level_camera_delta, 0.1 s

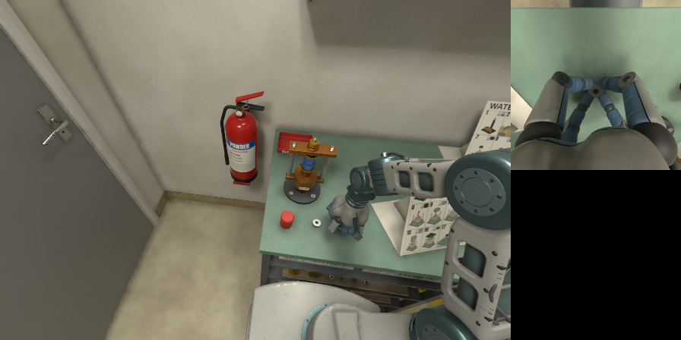R 285 721 346, 0 100 0, -60 0 80, 21, tips 0 -20 157, 20 0 157, 0 20 157, -20 0 157. Base. Camera 1559, 0 78 63, 100 0 0

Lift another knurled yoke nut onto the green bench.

R500501501500500500486t500501500i498500499m500498499r502500499 B500500500
